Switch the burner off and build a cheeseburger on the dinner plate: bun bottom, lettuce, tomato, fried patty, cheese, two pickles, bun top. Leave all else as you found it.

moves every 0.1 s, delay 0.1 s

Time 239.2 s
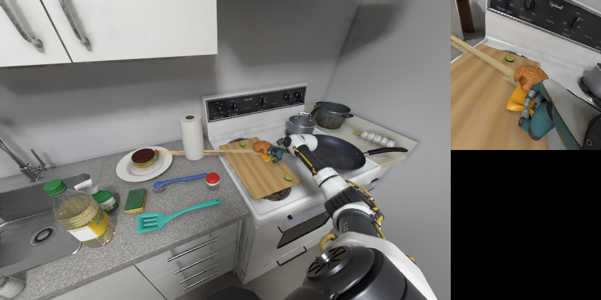C537 R559643416469595497481497598000t518536605i521552606m506544568r490540560l479540555e582595312 E467537

Rt501508496m500500497r500501498l500501498
R499499498t501508496i501491496l500501498
R499497496m500501498
R500495494t501509496r499501499l500501499
R501493491t500508497i499493497
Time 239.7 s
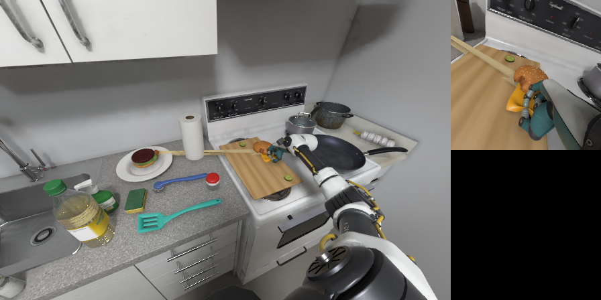C537 R559642415469595497481497598000t518535606i522551607m506544564r490541557l478541552e583595312 E467537

R502492487t500505498i498495498m500501499r500501499
R502490485i498496498r500502499
R502488485m501500500r500501500
R502487487i501495497m500500501
R500490490
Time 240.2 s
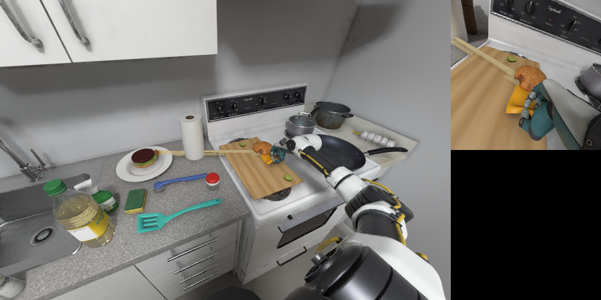C537 R560639410469595497481496598000t517535607i519551608m506545562r490543556l478542551e592588307 E467537

R499494494
hold
hold
hold
hold
R500498499
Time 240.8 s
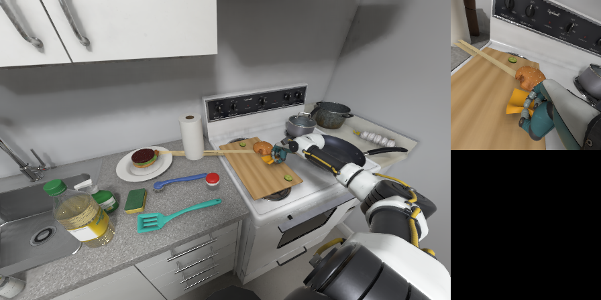C537 R561637408469595497481497598000t517535607i519551608m506545563r490543556l478542551e596582306 E467537

hold
R500498498
hold
hold
hold
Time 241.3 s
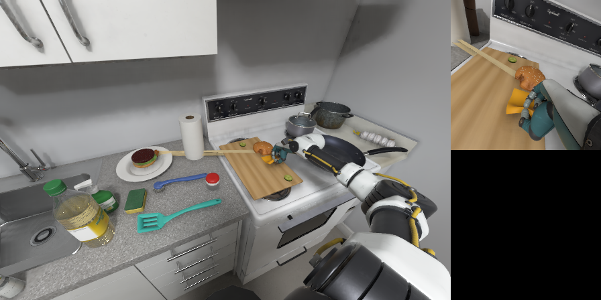C537 R561637408469595497481497598000t517535607i519551608m506545563r490543556l478542551e596582306 E467537

R498488498
R495479498499500499500
R484477496497501499500
R470482493494502499500
R458485494493504498500
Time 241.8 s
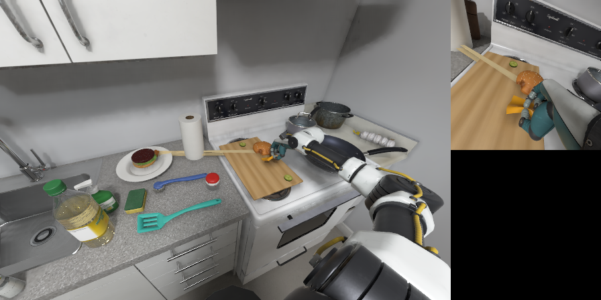C537 R557630407469595495482499598000t517535607i519551608m506545563r490543556l478542551e597578307 E467537

R451484496494506497500t501506497i501494497
R449480497496508497500t501507496i501493496
R451475497498509497500t501508496
R454471494499510498500t501509495i502492495
R457469489500511499500t501510495i502491494r500501499
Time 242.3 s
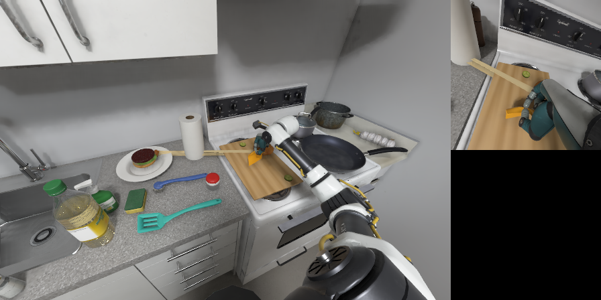C537 R534621405472596491495508600000t517535606i519551608m506545563r490543556l478542551e581597312 E467537

R461474478502510500500t501511495
R468482468503508501500
R475489462504504504500m500500499
R481492462504501506500
R484489467504500507500
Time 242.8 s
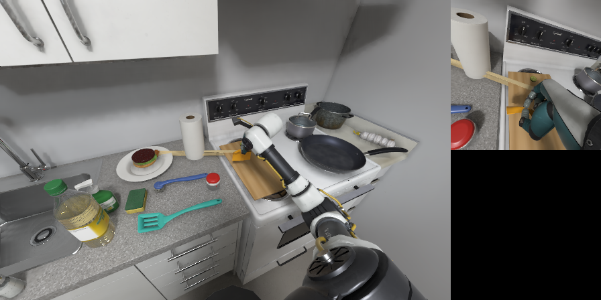C537 R518611394470595499508504600000t517535606i519551607m506545563r490543556l478542551e570607312 E467537

R485485475503502507500
R488483483502504506500
R491484490502504504500t501507496i501493496
R495489495t501505498i501495498
Rm500500501
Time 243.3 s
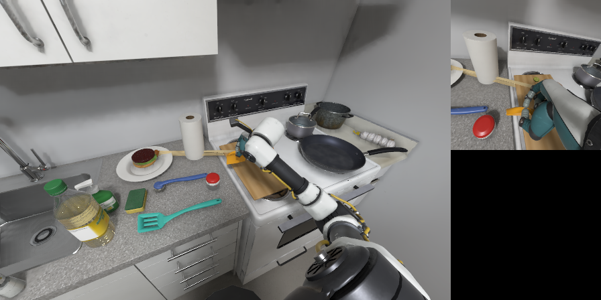C537 R512605383460591507513499599000t517535606i521551608m506545562r490543556l478542551e577606308 E467537

hold
Ri500495497r500499501
hold
R499498500500501500500
hold
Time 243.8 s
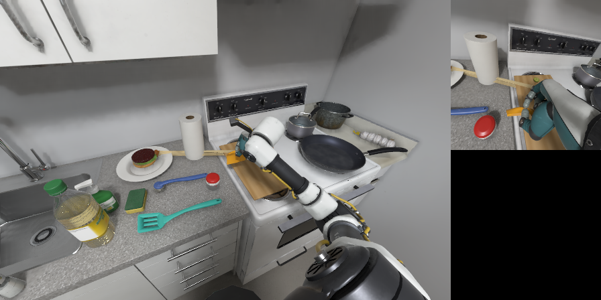C537 R511604383460591507513498599000t517535607i520551608m506545563r490543557l478542551e577606308 E467537

R498499499
hold
B501500506
B503500518
B506500533
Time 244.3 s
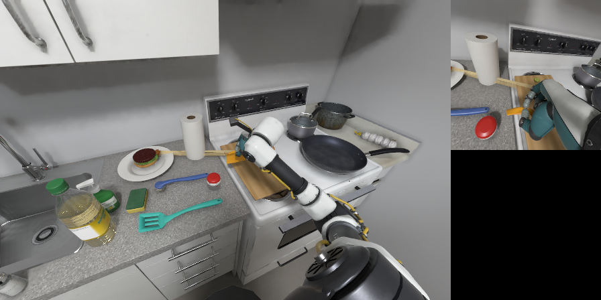C537 R511604383460591507514498599000t517535607i520551608m506545563r490542557l478542551e577606308 E467537

B509500547
B511499558
B512499565
B513500570
B514500571
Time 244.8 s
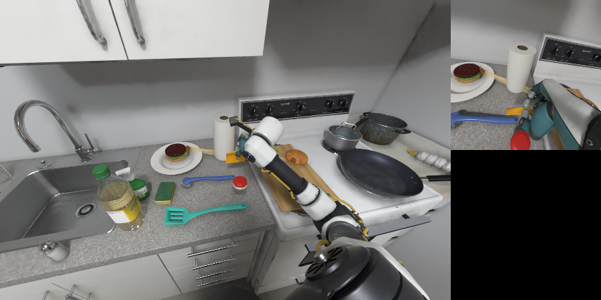C537 R511604383460591507514499599000t517535607i520551608m506545563r490542557l478542551e578606305 E467537

B513500569
B511500562
B510500553
B508500542
B505500528
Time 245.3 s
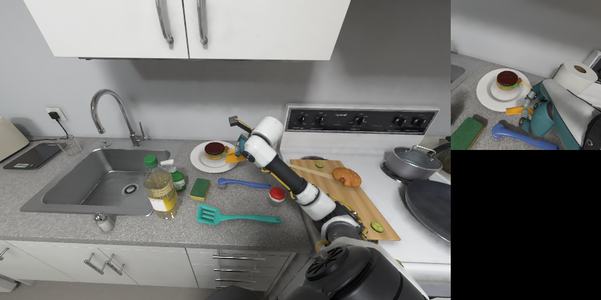C537 R511604382460591507514499599000t517535607i520551608m506545563r490542557l478542551e578606306 E467537

B502499514
hold
hold
hold
hold
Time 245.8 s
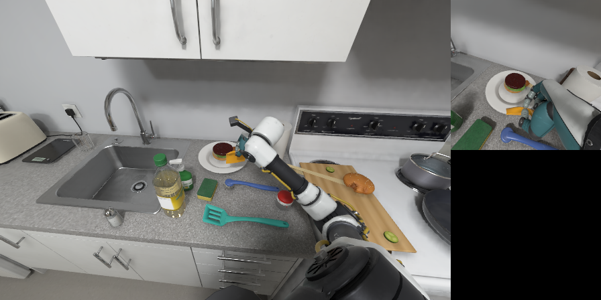C537 R511604383460591507514499599000t517535607i520551608m506545563r490542557l478542551e576606308 E467537

hold
hold
hold
hold
R502498509501502501500
R504497521502505502500
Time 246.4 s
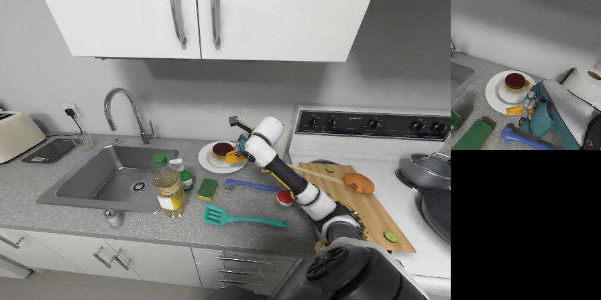C537 R511604383460591507514499599000t517535607i520551608m506545563r490542557l478542551e576606308 E467537

R506497534502508502500
R506498543503509501500
R501502550502509498500
R493506554500509495500t501508496i501493496
R483509553498509493500r499501499
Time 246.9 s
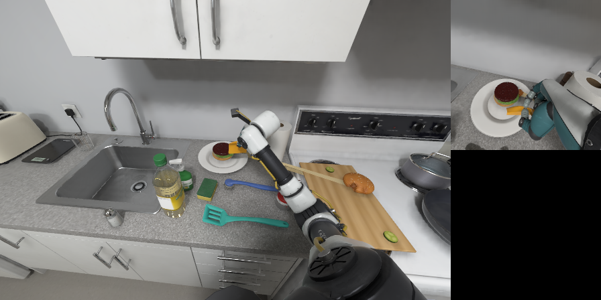C537 R514604401459590515526496596000t517535607i520551608m506545563r490542557l478542551e561610314 E467537

R477511549497508493500t501509495i501492495
R482512547498509495500t501511494i500491494
R492512547500510497500
R498510543502509498500
R498508539502507498500
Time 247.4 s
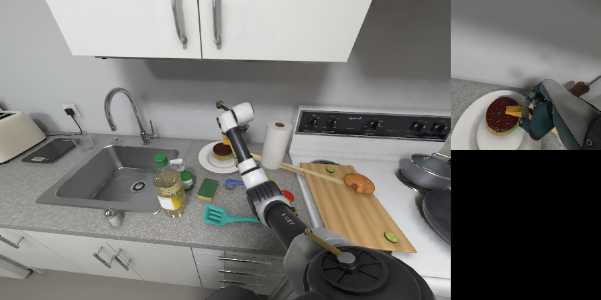C537 R507611427469594515540498592000t517535607i520550608m506545563r489543556l478542551e529602325 E467537

R493507531501504498500
R489507523500501498500
R486512511500500498500
R485518499500499498500
R486518488t501510495m500500499
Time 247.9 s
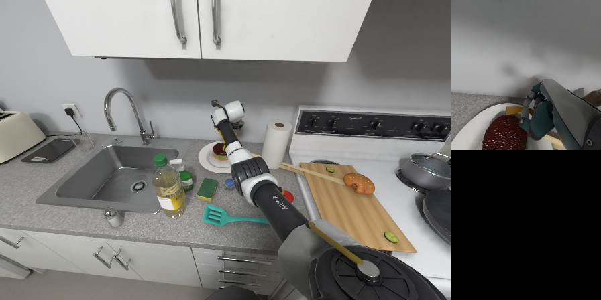C538 R503616442473595516545497589000t517535607i520550608m506545563r489543556l478542551e517585332 E467537

R488511480t501507496i501494496
R490506477t501506497i501495497
R490509477i500495497m500500501
R490513480
R492517484
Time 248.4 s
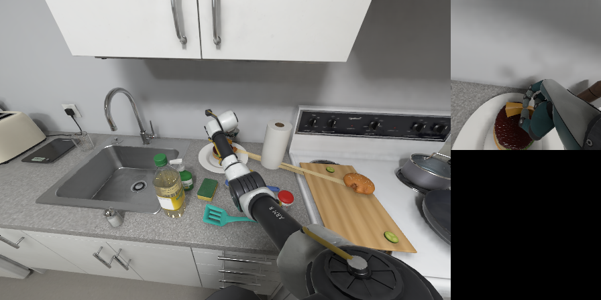C537 R497624434474595517544496590000t517535607i521550608m506545562r489543556l478542551e516597326 E467537

R494518488
R495519490
R497516493
R499513496r500500501
R500506498t501504498i500499498m500499502l500499501
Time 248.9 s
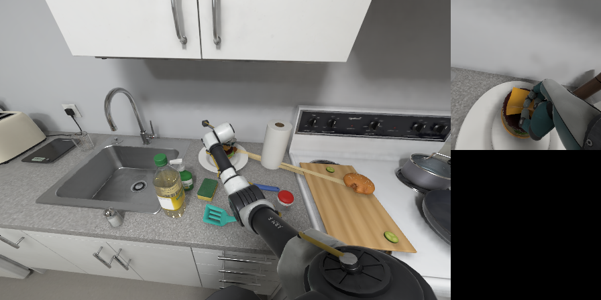C537 R495634428474595516544497590000t517535607i520550608m506545563r489543556l478542551e517605321 E467537

Rt501498499i499507500m500498506r500498504l501497503
R500499498t500494500i498514500m500500506r500498507l501498507
Rt500492502i498515501m500500504r500499504l501499504
Rt500494501m500500502r500500502l500500503
Ri499504500m500499505r500500502l500500502
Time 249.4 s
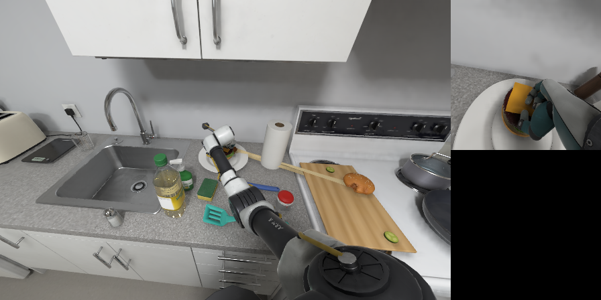C537 R495636428474595516544497590009t517530607i518563608m506544569r490541562l479539557e517605321 E467537

Rt500499499
Rt500497499i500503499r500500502
R499495497t499490501i499510500r500500502l501500501
R498491495t498490502i499510500
R496485492t498493500r500499501
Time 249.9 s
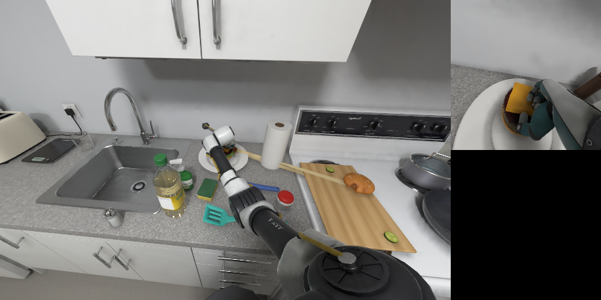C537 R495635428474595516544497590018t517524607i517571607m506543574r490541565l478539559e517605320 E467537

R496480491
R495476489t500499499
R493475487
R493478486
R493482487
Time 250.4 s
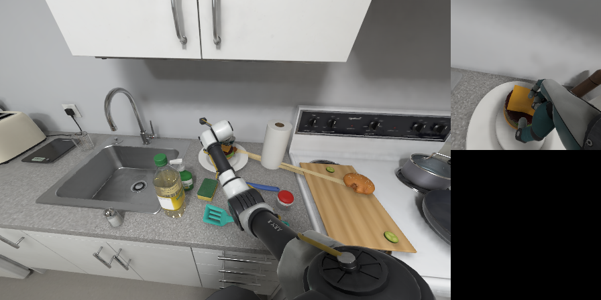C537 R492626424474595517544496590028t516517607i516577608m506543574r490540566l479539559e516607319 E467537

R496489491
hold
R500498498
hold
hold
R510499494500502501500
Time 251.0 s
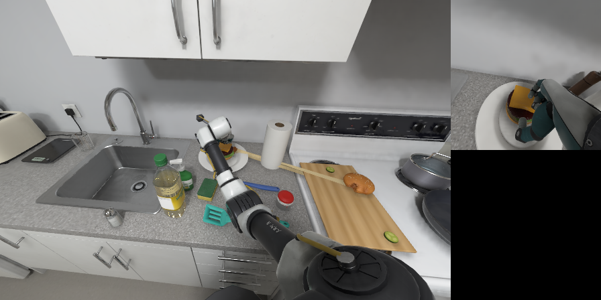C537 R491622420474595516544497590029t516517607i516578608m506543574r490540566l479539559e515607318 E467537

R520499489499505501500
R531497482498507502500
R536492476497507503500
R543487471496505503500
R545482468496502502500
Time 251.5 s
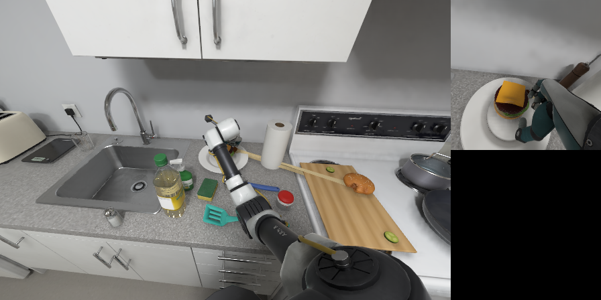C537 R500622416473595517550499586029t516517607i516578608m506543574r490540566l479539559e524613316 E467537

R542480465497497500500
R537481461497495498500
R529491457498498497500
R522502455500503496500
R515510460502508497500
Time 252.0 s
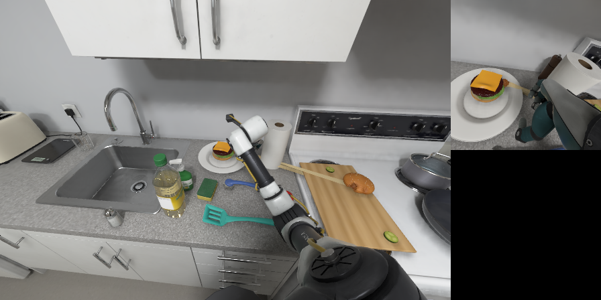C537 R520614399472595512550504586029t516516607i516578608m506543574r490540566l479539559e552616311 E467537

R511512467503511499500
R508508472503509500500
R506503475501505499500
R503499484
hold
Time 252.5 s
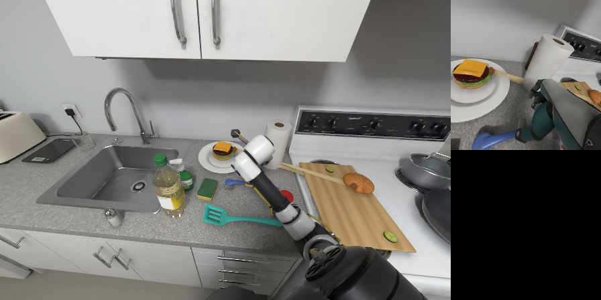C537 R528619380478595520562498579029t516516607i516578608m506543574r490540566l479539559e564621300 E467537

hold
hold
hold
hold
R498499500
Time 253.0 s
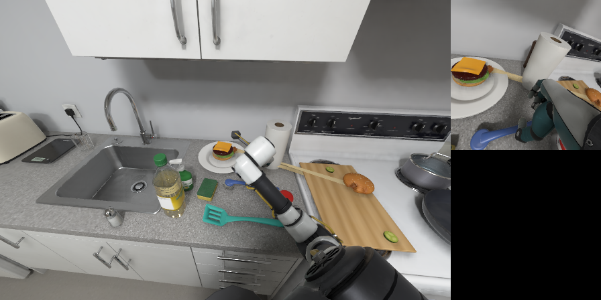C537 R529619379478596519562498578029t516516607i516578608m506543574r490540566l479539559e565620299 E467537

hold
hold
hold
B500500497
B499500488
B498500476
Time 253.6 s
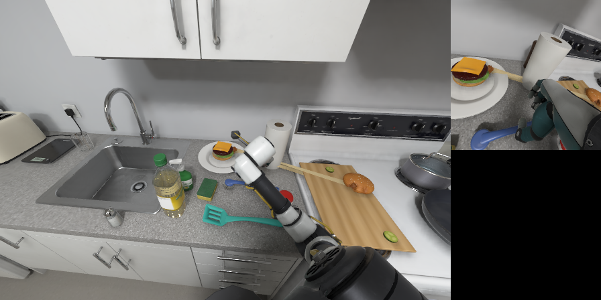C537 R528619379478596519562498579029t516516607i516578608m506543574r490540566l479539559e564621299 E467537

B497501463
B497501451
B496501442
B496502433
B495502428
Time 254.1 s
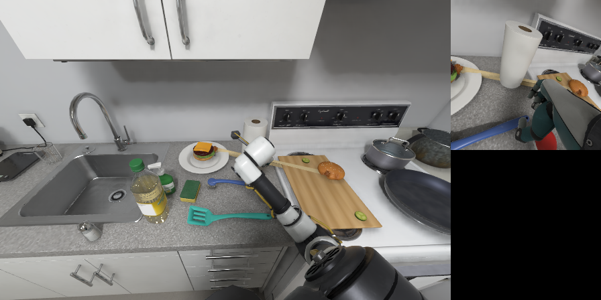C537 R528619379478596519562498579029t516516607i516578608m506543574r490540566l479539559e564621299 E467537

B495501425
B495501425
B495502428
B495502431
B496501436
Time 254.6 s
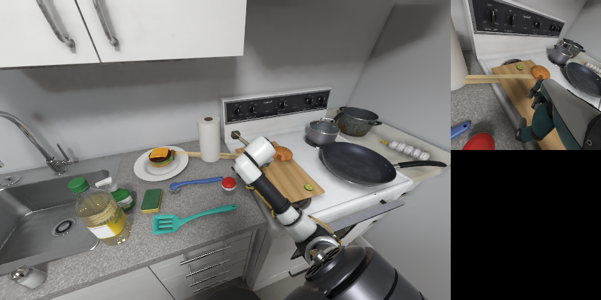C537 R528619379478596519562499579029t516516607i516578608m506543574r490540566l479539559e564621299 E467537

B496501445
B497501456
B498501468
B499500482
hold
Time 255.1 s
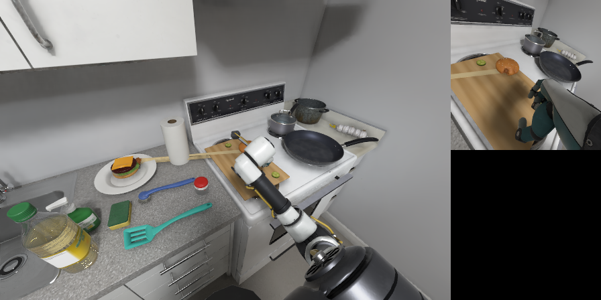C537 R528619379478596519562498579029t516516607i516578608m506543574r490540566l479539559e564621299 E467537

hold
R506505505499502499500 B500500500
R514511509499504497500
R522517513499507496500
R527519515500509495500
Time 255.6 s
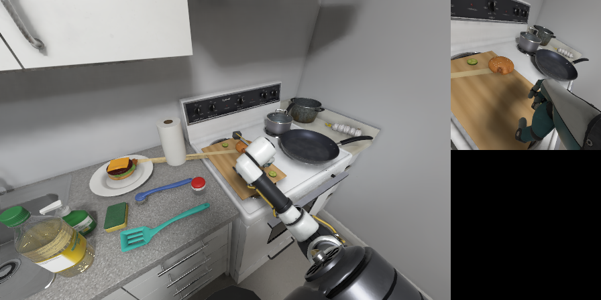C537 R531621381480596519564498577029t516516607i516578608m506543574r490540566l479539559e567620299 E467537

R535515512498509496500
R541510508497509497500
R541505504496509498500
R535504502496508499500
R523507501497506499500
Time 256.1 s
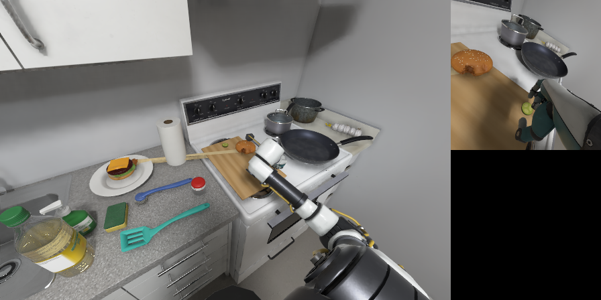C537 R550629387489598517575497566029t516516607i516578608m506543574r490540566l479539559e581610299 E467537

R512511501
R504509500499501499500
R501503500
hold
hold
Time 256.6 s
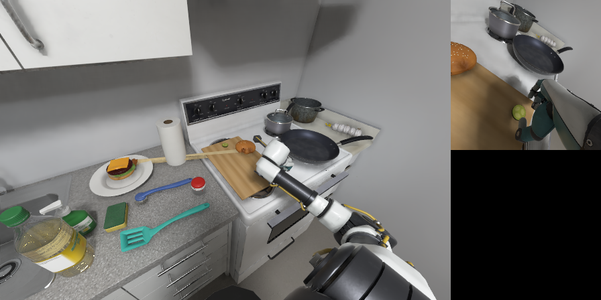C537 R557633387491599514578498562029t516516607i516578608m506543574r490540566l479539559e586605299 E467537

hold
R498506500
R497513500
R497516500
R498513501
R499511501
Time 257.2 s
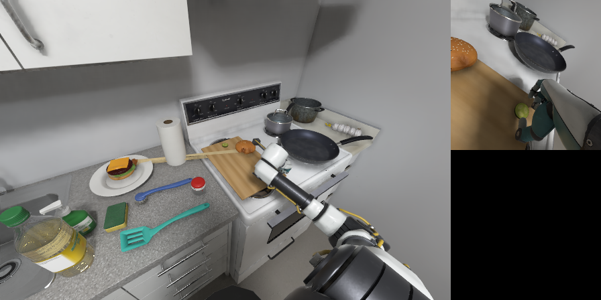C537 R556638388491599514578498562029t516516607i516578608m506543574r490540566l479539559e583609298 E467537

R499509500
R499507499
R498505500
hold
R499503500
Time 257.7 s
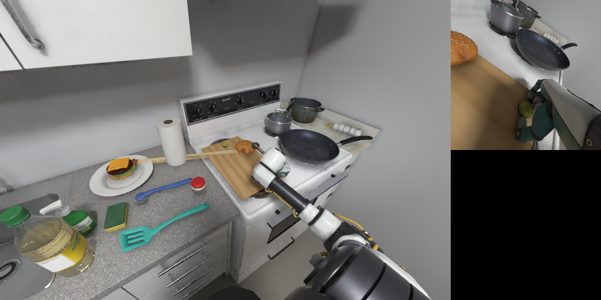C537 R556642388491598515578498562028t516517607i516578608m506543574r490540566l479539559e580613297 E467537

Rt502511500i501488500
Rt501503500i500498500m500500499
R500503500t501505499i500497499m500500497r500500497l500500498
Rt500504499i500499498
Rm500500497r500500497l501500497
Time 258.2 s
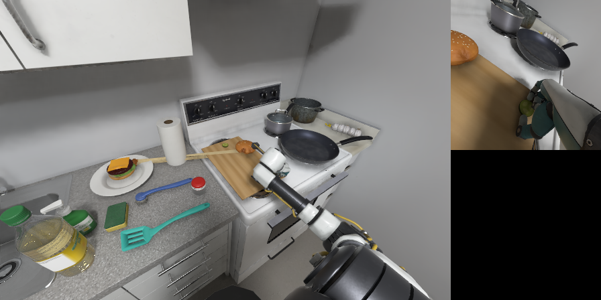C537 R556642389490598514578499562022t516521606i516573608m506543573r490540565l479539559e580613297 E467537

Rm500500497r500500497l501501497
Ri500498500m500500497
Rm500500497r500500497l500500498
Rt500503500m500500497r500501497l500500498
Ri500498500m500500497l500501498
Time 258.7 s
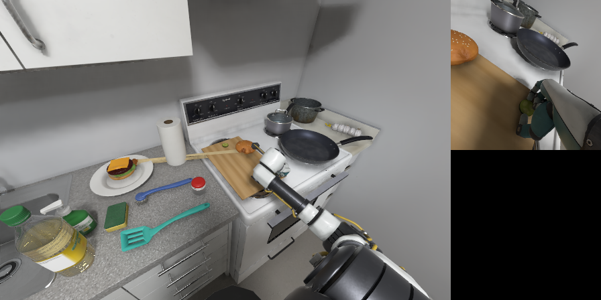C537 R556643389490598514578498562018t516524605i517570607m506543568r490540561l479540555e580613297 E467537

Rt500503501m500501498
Rm500501498r500501499l500501499
Rm500501500
R500500499m500500501r500501501l500500501
Rt500501500i500499500m500500502r500500502
R500499500t500501500m500499503l501499502
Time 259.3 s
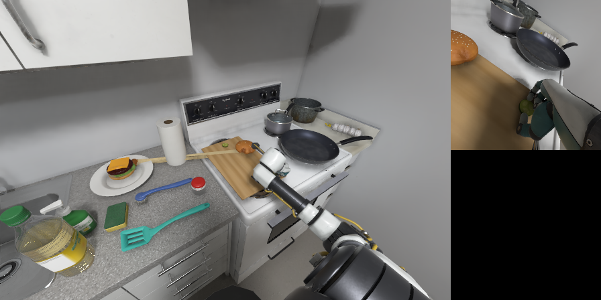C537 R556642388490598514578498562017t517525606i517570607m506544566r490542559l478541553e580613297 E467537

R500498500r500499502l501499502
R499495499m500500502
R499491499m500500502r500499502l500500502
R499487499
R499483499
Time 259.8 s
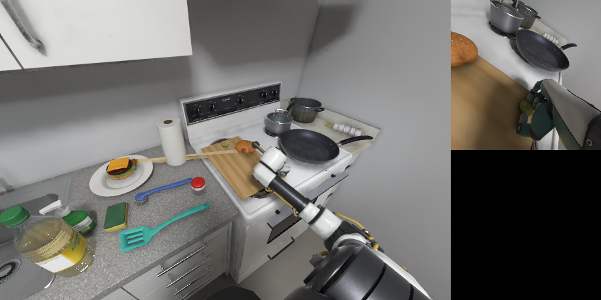C537 R556640388491599514578498562016t517525606i517570607m506544569r490541562l479540556e581612297 E467537

R499481499m500500501r500500501
R499479500
R499481500
R499487500
R499494499
